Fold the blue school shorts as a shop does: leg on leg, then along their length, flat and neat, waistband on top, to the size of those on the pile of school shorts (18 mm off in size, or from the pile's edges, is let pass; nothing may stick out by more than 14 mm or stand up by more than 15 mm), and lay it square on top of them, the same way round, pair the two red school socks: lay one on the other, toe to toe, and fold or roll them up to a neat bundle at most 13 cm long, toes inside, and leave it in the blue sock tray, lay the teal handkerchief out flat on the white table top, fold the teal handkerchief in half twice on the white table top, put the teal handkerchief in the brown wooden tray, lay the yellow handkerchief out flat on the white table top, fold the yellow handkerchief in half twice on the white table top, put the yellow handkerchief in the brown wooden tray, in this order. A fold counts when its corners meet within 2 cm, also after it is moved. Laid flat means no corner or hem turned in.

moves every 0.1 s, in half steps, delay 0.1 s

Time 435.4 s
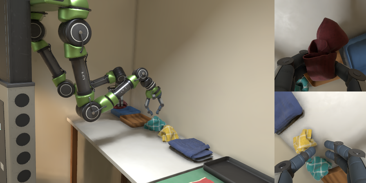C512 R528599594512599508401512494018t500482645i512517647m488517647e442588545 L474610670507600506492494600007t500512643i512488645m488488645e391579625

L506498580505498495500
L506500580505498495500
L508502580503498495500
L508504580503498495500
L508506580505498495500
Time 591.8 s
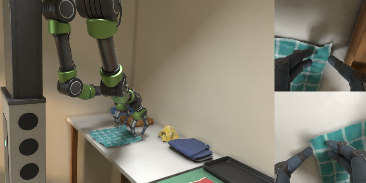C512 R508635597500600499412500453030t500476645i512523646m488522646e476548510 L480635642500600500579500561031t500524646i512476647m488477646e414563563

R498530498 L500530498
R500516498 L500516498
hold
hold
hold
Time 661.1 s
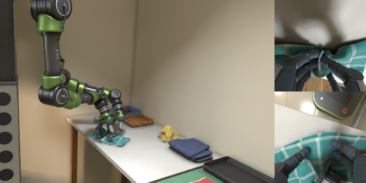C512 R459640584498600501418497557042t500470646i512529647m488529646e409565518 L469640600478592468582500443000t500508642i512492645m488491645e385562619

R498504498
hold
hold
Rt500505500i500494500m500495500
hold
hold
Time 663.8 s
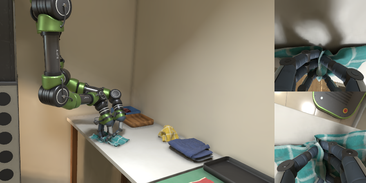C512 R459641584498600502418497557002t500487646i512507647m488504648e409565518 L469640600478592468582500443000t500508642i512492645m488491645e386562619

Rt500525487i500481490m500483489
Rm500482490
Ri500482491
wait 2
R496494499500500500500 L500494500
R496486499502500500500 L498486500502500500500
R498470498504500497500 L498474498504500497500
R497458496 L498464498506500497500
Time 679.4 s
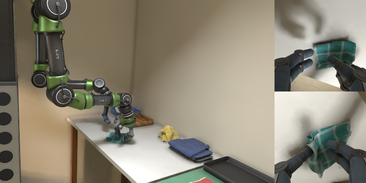C512 R484636584474591532413464533027t500478645i512522647m488521647e415565521 L466623613514597480591479464028t500523645i512478646m488478646e357565615

R506500513491498497500 L486486524502490512500
R507502517487498496500 L482484531502488514500
R507500521485496494500 L481482535503486518500
R509500521485498492500 L479480538503486518500
R509500521487496492500 L479480538503486518500
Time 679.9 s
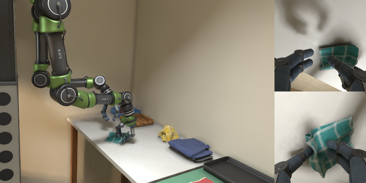C512 R486637587476594525411469534027t500478645i512522647m488521647e418564524 L462621619507598482595488472028t500523645i512478646m488478646e357565615

R509500519487498494500 L479480538503486518500
R507500517489498496500 L482484531502488514500
R506498513491498495500 L486488524502492512500
R503498508493498497500 L490492514
L495494505501498504500
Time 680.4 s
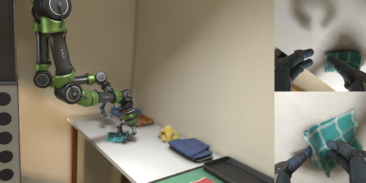C512 R488637591480597516410475535027t500478645i512522647m488521647e422563529 L459618626497599483598499480028t500523645i512478646m488478646e360565616

hold
hold
hold
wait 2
R500498500t500491500i500508500m500509500
R500496500
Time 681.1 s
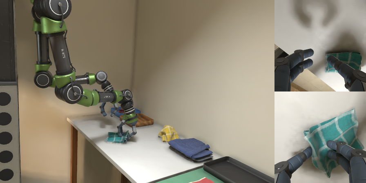C512 R488637591480597515409476535027t500477645i512522647m488521647e422563530 L458617627496599483598500481028t500523645i512478646m488478646e360565616

R500494498i500507500
R500492498
R500492498
R500492498
hold
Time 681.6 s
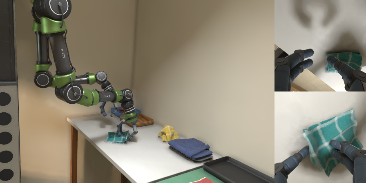C512 R488636591480597515409476535044t500469645i512530647m488530647e422563530 L458617627496599483598500481028t500523645i512478646m488478646e360565616

R500494498
hold
hold
hold
R500498502500496500500
R501498506498490500500
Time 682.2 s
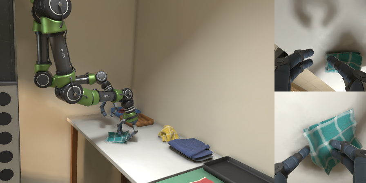C512 R488635591480597515409476535044t500469645i512530647m488530647e422563530 L458617627496599483598500481028t500523645i512478646m488478646e360565616

R504498512498484500500
R504498516496478501500
R504500516494476501500
R505498517494474501500
R505498517494474501500
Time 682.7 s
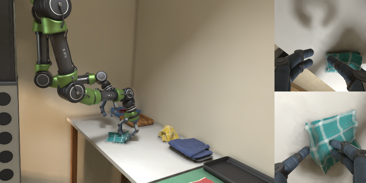C512 R490635593478597509406476523044t500469645i512530647m488530647e424562532 L458617627496599483598500481028t500523645i512478646m488478646e360565616

R505498517494474501500
R504498514496478501500
R503498510498484500500
R501500506498490500500
hold
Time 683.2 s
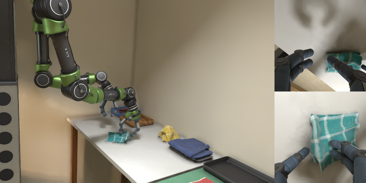C512 R491635597476597502403476508044t500469645i512530647m488530647e427561536 L458617627496599483598500481028t500523645i512478646m488478646e360565616

hold
hold
Rt500504500i500495500m500496500
R500500498i500494500m500495500
R500502498t500504500i500494500m500495500
R500504498t500504500i500494500m500495500
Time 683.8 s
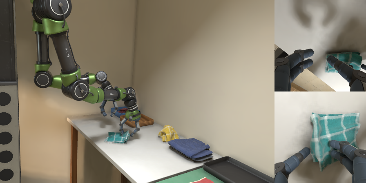C512 R491635597476597501403476507038t500472645i512526647m488527647e428561537 L458617627496599483598500481028t500523645i512478646m488478646e360565616

Rt500504500i500494500m500495500
R498502498t500504501i500494500m500495500
R498502498t500504501i500494500m500495500
R498504498t500505500i500494500m500495500
R500504498t500506500i500494500m500495500
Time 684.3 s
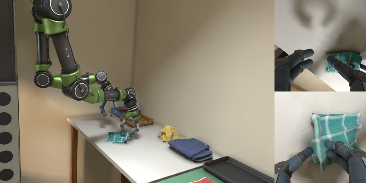C512 R491636597476597501403476507025t500477646i512518647m488520647e428561537 L458617627496599483598500481028t500523645i512478646m488478646e360565616

R500504500t500506500i500494500m500495500
R500504500t500506500i500494500m500495500
Rt500506500i500494500m500495500
Rt500506500i500494500m500495500
Rt500506500i500493500m500495500
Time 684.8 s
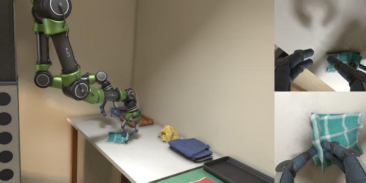C512 R491637597476597501403476507008t500486646i512509647m488513647e428560537 L458617627496599483598500481028t500523645i512478646m488478646e360565616

Rt500506500i500493499m500495500
Rt500507499i500493499m500494500
Rt500506499m500494500
Rt500503498i500496498m500493499
Rt500505498i500495498
Rt500514494i500489495m500490495
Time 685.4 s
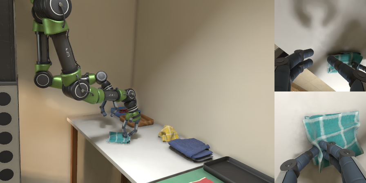C512 R491637597476597501403476507000t500489647i512505648m488507648e428560537 L458617627496599483598500481028t500523645i512478646m488478646e360565616

Rt500523489i500482492m500485492
Rt500529484i500477488m500480489
hold
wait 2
R498490498
R496478499502498500500
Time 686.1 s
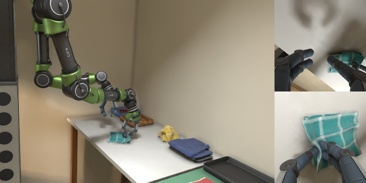C512 R491637597476597501403476507000t500489647i512505648m488506647e428560537 L458617627496599483598500481028t500523645i512478646m488478646e360565616

R494462499
R491450497500496500500
R490442498500496500500
R488440498500494500500
R485440496500492498500
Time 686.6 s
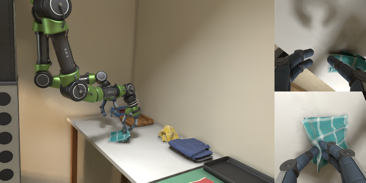C512 R490628597476597501403476505000t500489647i512505648m488506647e426561535 L458617627496599483598500481028t500523645i512478646m488478646e360565616

R483440494499490496500
R481442493499490496500
R476444491499490496500
R474444490499492496500
R472446488499490496500
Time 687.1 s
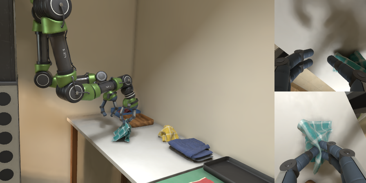C512 R486616596479598500402479498000t500489647i512505648m488506647e423562532 L458617627496599483598500481028t500523645i512478646m488478646e360565616

R469450484499490496500
R465454483499488496500
R457466480501488494500
R450476477501486494500
R445486474501484494500
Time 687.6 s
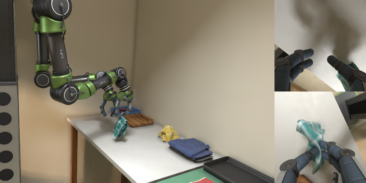C512 R479606592483599498402483490000t500489647i512505648m488506647e418564527 L458617627496599483598500481028t500523645i512478646m488478646e360565616

R445492474501484496500
R445496474501486496500
R443496474501486496500
R443496472499488496500
R443496472500488498500
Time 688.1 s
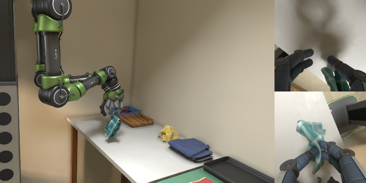C512 R467605587487599498403487479000t500489647i512505648m488506647e409565517 L458617627496599483598500481028t500523645i512478646m488478646e360565616

R443498472500488498500
R443500474502486498500
R445500472502486498500
R445500472500488498500
R445502472500488500500
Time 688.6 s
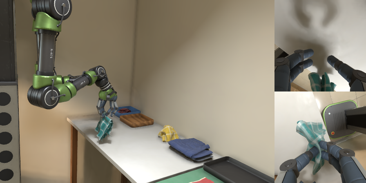C512 R456604581490599497405489470000t500489647i512505648m488506647e402564506 L458617627496599483598500481028t500523645i512478646m488478646e360565616

R445504474498488502500
R445508474498488502500
R445510474499490504500
R447512472501490504500
R449512473501490504500
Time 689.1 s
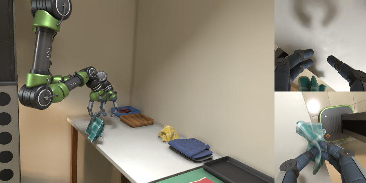C512 R444606576489599495408488462000t500490647i512505648m488506647e398562496 L458617627496599483598500481028t500523645i512478646m488478646e360565616

R456512476500490502500
R465510481498492502500
R478506489
L498500500
hold
